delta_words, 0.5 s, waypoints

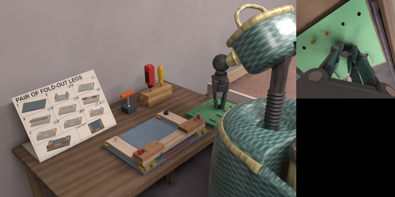R 329 817 1480, 1 100 1, 100 -1 -5, 21. Camera 862, -2 46 89, 100 5 0

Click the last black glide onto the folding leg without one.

R left 1 up 8 near 1 tipaway 0 close 12
